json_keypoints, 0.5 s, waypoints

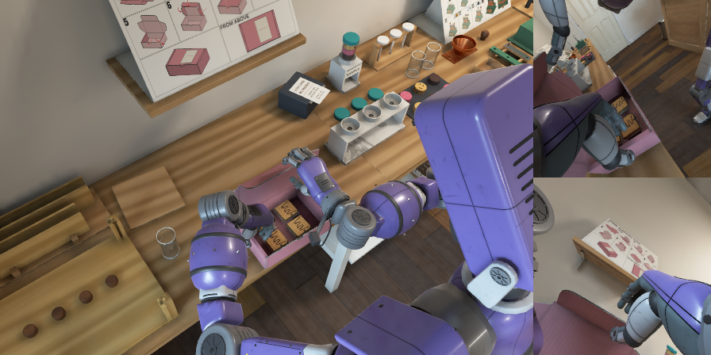R 487 -12 255, 77 -6 -64, 63 -10 77, 32, tips 14 24 124, 21 71 126, 3 71 126, -13 72 122. L 458 110 97, 0 10 -100, 4 99 10, 32, tips 15 -23 124, 21 -70 125, 4 -70 125, -12 -70 122. Base. Camera 19 439 1121, 46 -37 -81, -61 -79 2
{"right": {"points": [394.3, -5.2, 331.0, 470.3, -9.6, 234.6, 503.1, -15.0, 274.9], "thumb": [14.4, 23.8, 124.2], "index": [20.5, 71.3, 125.6], "middle": [3.3, 71.0, 125.5], "ring": [-12.5, 71.8, 121.7]}, "left": {"points": [457.4, 98.9, 216.8, 458.8, 136.0, 99.8, 456.5, 84.5, 94.9], "thumb": [15.2, -23.1, 124.5], "index": [21.0, -70.0, 125.4], "middle": [4.2, -69.7, 124.9], "ring": [-12.2, -70.5, 121.7]}, "base": [0.0, 0.0, 0.000]}

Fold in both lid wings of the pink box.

{"right": {"points": [443.3, -173.1, 353.1, 471.9, -122.4, 245.0, 518.9, -131.4, 265.8], "thumb": [14.5, 24.0, 123.9], "index": [20.6, 70.8, 125.7], "middle": [3.3, 70.8, 125.6], "ring": [-12.4, 70.6, 121.5]}, "left": {"points": [493.1, 170.0, 257.6, 463.6, 177.3, 138.6, 483.5, 129.5, 142.1], "thumb": [15.3, -22.5, 124.5], "index": [20.8, -69.9, 125.3], "middle": [4.2, -69.8, 124.9]}, "base": [0.4, 0.2, 0.000]}
